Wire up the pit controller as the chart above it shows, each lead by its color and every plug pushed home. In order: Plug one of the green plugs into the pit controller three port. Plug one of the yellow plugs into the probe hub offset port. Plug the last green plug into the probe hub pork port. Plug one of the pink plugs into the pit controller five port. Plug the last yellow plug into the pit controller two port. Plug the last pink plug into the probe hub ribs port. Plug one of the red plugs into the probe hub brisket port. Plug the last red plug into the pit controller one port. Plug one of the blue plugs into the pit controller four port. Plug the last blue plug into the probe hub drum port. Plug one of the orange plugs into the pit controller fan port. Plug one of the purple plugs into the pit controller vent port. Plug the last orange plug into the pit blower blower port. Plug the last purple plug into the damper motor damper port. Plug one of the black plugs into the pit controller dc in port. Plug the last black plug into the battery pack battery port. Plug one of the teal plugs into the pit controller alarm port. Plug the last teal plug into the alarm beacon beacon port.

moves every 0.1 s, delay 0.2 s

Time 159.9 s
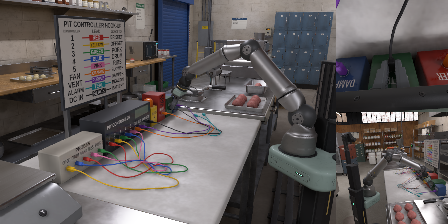C515 R504609667461591516460500408012e594522609

R499501500
hold
hold
R500501500500500500515
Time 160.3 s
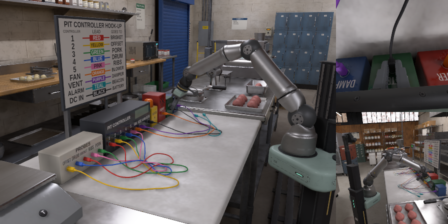C515 R504609667460590517460500408012e595521608

hold
hold
hold
R501497499
R504489498
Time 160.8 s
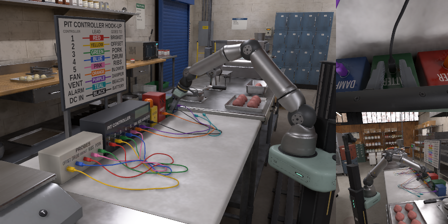C515 R504609667460590517460500408027e595521608

R510483497500501500500
R519483497500505500500
R526486498500509500500
R530492500500512500500
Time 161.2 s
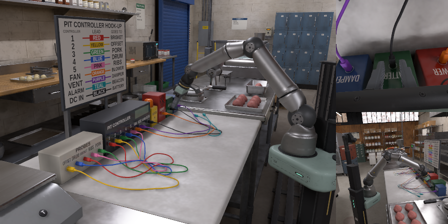C515 R507604666460590518459500409027e597518607

R533499502500515500500
R535504502499516499500
R535506501499515499500
R534509501500515499500
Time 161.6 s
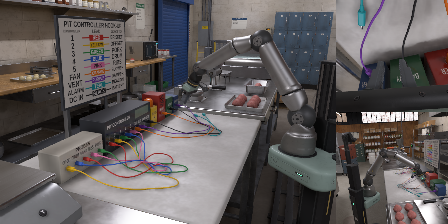C515 R521602666465590525441500419027e604511599

R533511501500514499500
R527510501500511499500
R518507500500508500500
R509503500500504500500
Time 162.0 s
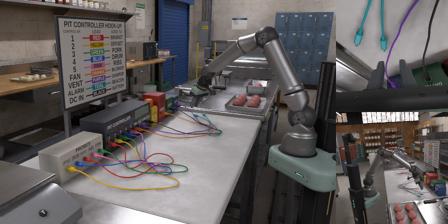C515 R536606666471590532425500434027e607507593

hold
hold
hold
R499511500500501500491
R499521501
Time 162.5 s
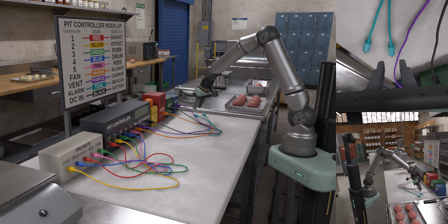C515 R539607666473591533422500438027e608506592

R499523501500501499500
R500519501500501499500
R499513500500501500500
R500507500
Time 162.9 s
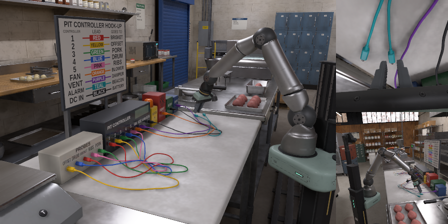C515 R539614667474591533421500439018e605508594

R500503500
hold
hold
R500499500500500500482
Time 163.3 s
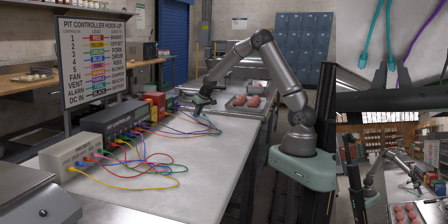C515 R539618667475591534420500440018e603510595

hold
hold
hold
hold
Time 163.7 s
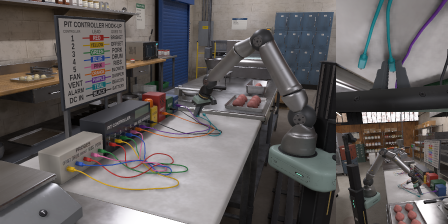C515 R539618667475591533420500440012e603510595

hold
R501487500500499500500
R501473499500497500500
R497463492500493500500
R491460483500489500500
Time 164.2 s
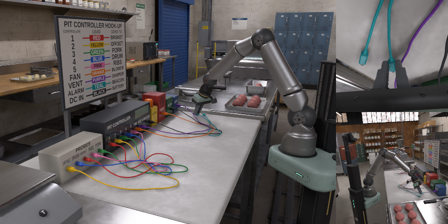C515 R539614667474591533421500439012e604509594

R484466473500485500500
R478476465500483500500
R474483461500484500500
R472487458500486500500
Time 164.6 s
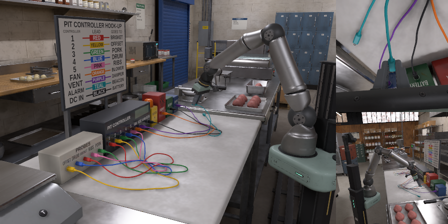C515 R534598658468591528434500425012e612503589

R471493457500490500500
R471499457500494501500
R470502457500496501500
R470502457500496500500
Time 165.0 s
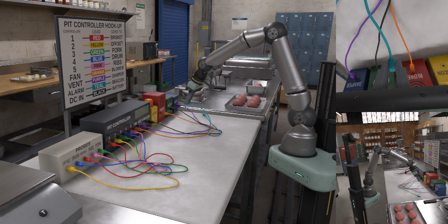C515 R521594639463590522449501414012e613502584

R470502457500496500500e487504493
R471501457500496500500
R471502457500496500500
R470502457500496501500
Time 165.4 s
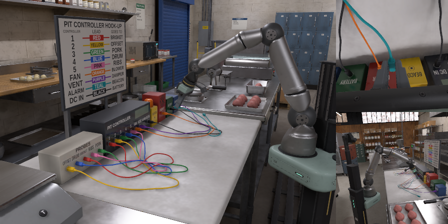C515 R508595620462590520455501411012e608503580

R469505458500497501500
R468509461500497500500
R467518467
R469525475
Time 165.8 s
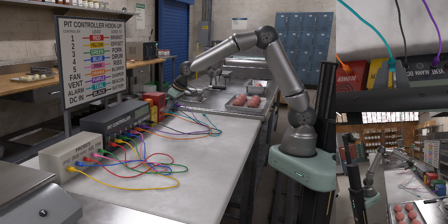C515 R494596601461590518459501409012e600506575

R472525483
R477518490
R481512497
R484507502
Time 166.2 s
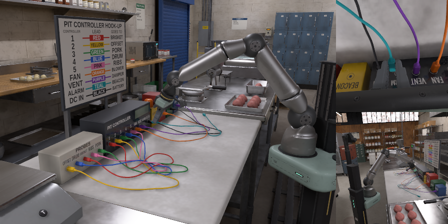C515 R481606591461590518460501408012e587514571

R490503503
hold
hold
hold
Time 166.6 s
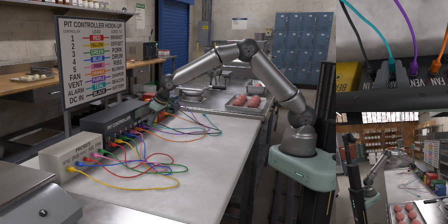C515 R475609591461590518460501408012e581519571

R500500501
R499499501
R498499501499500500500
R497499501
R496499502
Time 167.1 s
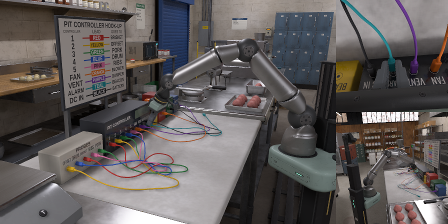C515 R475609591461590517460500408012e581519571

R495499502
R494499503
R493500503
R493500503
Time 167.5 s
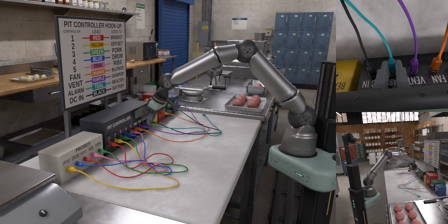C515 R474608592461591517460500408012e579520572

R492500504
R491500504
R493500503
R494500503
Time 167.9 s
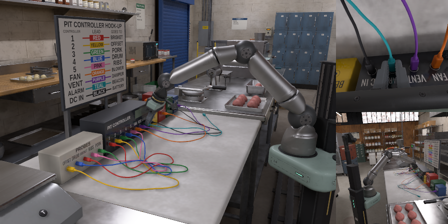C515 R472608593462591516460500408012e578522573

R496500502
R498500501
R499500500
hold
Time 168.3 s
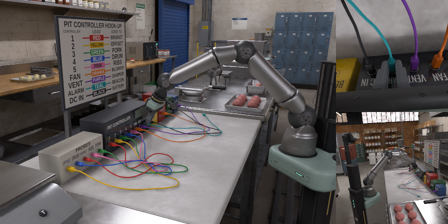C515 R472608592462591517460500408012e578522573

hold
R500500501500499501515
hold
R500500500
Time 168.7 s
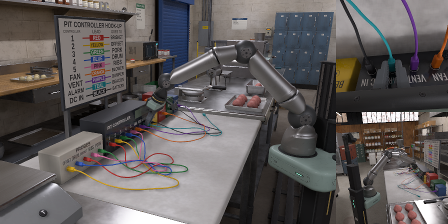C515 R472608592461591517460500408013e578521572

hold
R502495499
R506487498
R513482503500502500500
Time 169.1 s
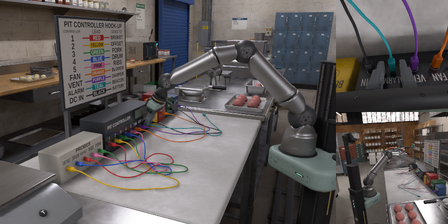C515 R472608592460590516461500408027e579521573

R522484514500506500500
R530490526500510500500
R534496534500512500500
R536499539500514500500
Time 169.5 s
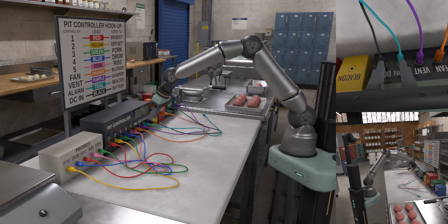C515 R480602596461590519455499411027e585516572

R536500540500514499500
R536500539500514499500
R536501539500514500500
R537500539500514500500
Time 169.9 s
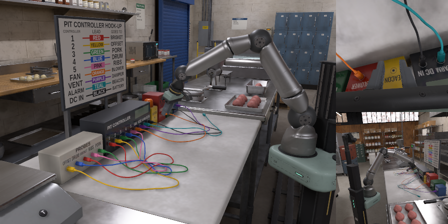C515 R496601613466590526438499422027e593510573

R536500540500514500500e514493509
R536500539500513499500
R537500539500513499500
R537500539500514500500
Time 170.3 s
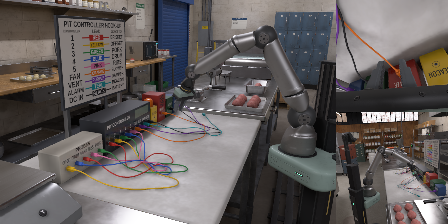C515 R512601631472590533422499437027e600506576

R537500539500514500500
R536501539500514500500
R536503539500514500500
R536506538500513500500
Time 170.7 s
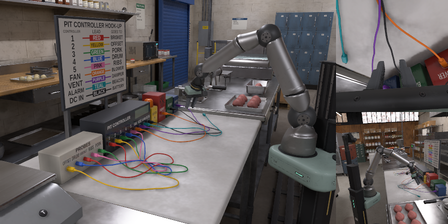C515 R529601648480590538411499455027e604504579

R536510538500513499500
R532511534500512499500
R525510525500509500500
R517508516500506500500
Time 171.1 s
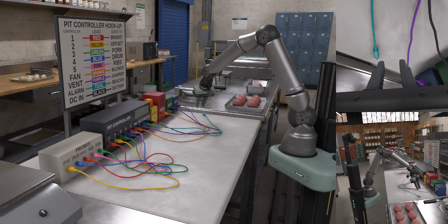C515 R545605665488591541404499474027e605505584

R507504507
hold
hold
hold
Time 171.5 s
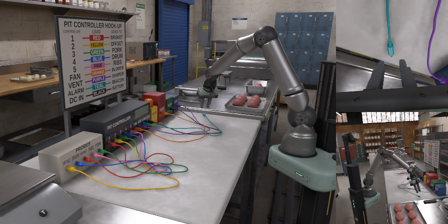C515 R551607671491591541402499481027e604506587

R499511501500501500500
R499522502
R500524502500501499500
R500518501
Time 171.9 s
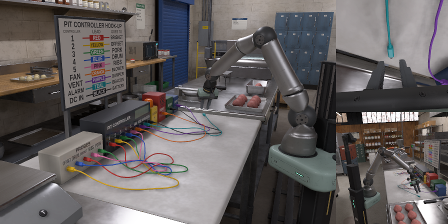C515 R551611671492591541402499482027e603507587

R499513501
R500508501
R501504500500501500500
hold
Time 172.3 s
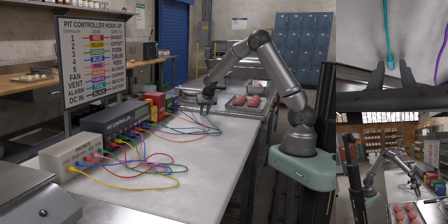C515 R551618672493591542402500482027e598510589

hold
R500499500500500500473
hold
hold
